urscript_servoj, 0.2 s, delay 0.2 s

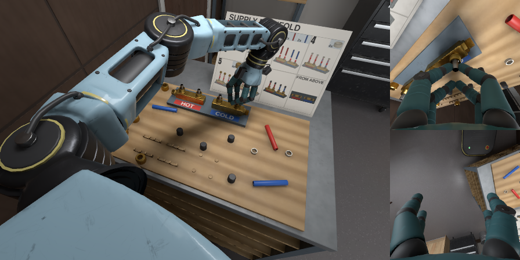R joints 149 54 -128 92 -59 102 120, 447 -321 360, 0 0 -100, 0 100 0, 112, tips 19 -66 131, 19 66 131, -19 66 131, -19 -66 131. L joints 93 28 -109 50 -76 97 -87, 552 281 99, -30 10 -95, -31 -95 0, 7, tips 19 12 131, 19 -11 131, -19 -6 129, -19 8 129. Torso joints 730. Base. Head 44 53. Camera 108 51 562, 43 42 -80, 69 -72 0
servoj([2.6024, 0.9470, -2.2346, 1.6034, -1.0243, 1.7879, 2.0919]) # right
rq_move(0) # right
set_thumb([0.019, -0.066, 0.131]) # right
set_index([0.019, 0.066, 0.131]) # right
set_middle([-0.019, 0.066, 0.131]) # right
set_ring([-0.019, -0.066, 0.131]) # right
servoj([1.6283, 0.4852, -1.8992, 0.8770, -1.3212, 1.6892, -1.5251]) # left
rq_move(239) # left
set_thumb([0.019, 0.012, 0.131]) # left
set_index([0.019, -0.011, 0.131]) # left
set_middle([-0.019, -0.006, 0.129]) # left
set_ring([-0.019, 0.008, 0.129]) # left
set_torso([0.730])
set_base([0.000, 0.000, 0.0000])
set_head([0.7631, 0.9217])

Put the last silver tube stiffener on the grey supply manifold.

servoj([1.6233, 0.4874, -1.8999, 0.8800, -1.3233, 1.6822, -1.5243]) # left
rq_move(255) # left
set_thumb([0.019, 0.009, 0.130]) # left
set_index([0.019, -0.005, 0.129]) # left
set_middle([-0.019, -0.004, 0.129]) # left
set_ring([-0.019, 0.007, 0.129]) # left
